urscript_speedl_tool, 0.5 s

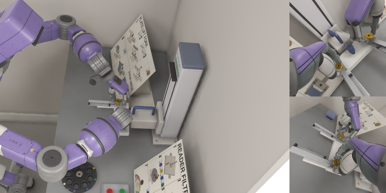R 38 1122 779, 0 100 -1, 12 1 99, 18, tips 14 29 124, 24 63 125, 6 62 124, -10 42 56. L 30 1121 920, 0 100 1, -98 0 21, 17, tips 14 -31 124, 24 -63 125, 6 -62 124, -10 -41 57. Base. Camera 2026, 10 76 65, 99 -14 0

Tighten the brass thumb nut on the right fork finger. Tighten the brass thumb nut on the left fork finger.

speedl(in_tool([0.001, 0.000, 0.000, 0.00, 0.00, 1.60]), a=5) # right
rq_move(248) # right
set_thumb([0.003, 0.004, -0.002]) # right
set_index([0.000, -0.004, 0.000]) # right
set_middle([0.000, -0.004, -0.001]) # right
set_ring([0.000, 0.000, 0.000]) # right
speedl(in_tool([-0.001, -0.001, -0.002, 0.01, 0.01, 1.61]), a=5) # left
rq_move(250) # left
set_thumb([0.000, -0.012, -0.006]) # left
set_index([-0.002, 0.009, -0.004]) # left
set_middle([0.000, 0.008, -0.002]) # left
set_ring([0.000, -0.002, -0.002]) # left
set_base([0.000, 0.000, 0.000])
